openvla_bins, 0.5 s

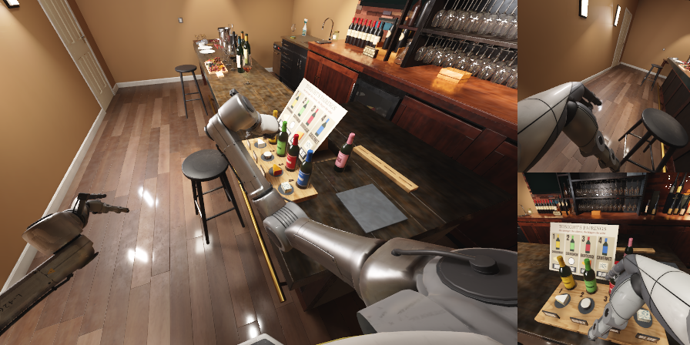R 14 -150 735, -16 21 96, 97 -14 19, 67, tips 9 -6 134, 16 108 135, 7 47 80, -11 44 71. L -513 104 678, 30 6 95, 90 31 -31, 73, tips 9 10 133, 16 -112 134, 7 -47 80, -11 -44 72. Base. Head -18 44. Camera 633, 0 -72 -69

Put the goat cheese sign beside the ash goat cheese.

127 128 128 128 128 128 181 128 127 127 128 129 128 128 128 128 128 128 128 128 128 127 128 128 128 180 128 128 128 128 128 128 128 128 128 128 128 128 128 128 128 128 128
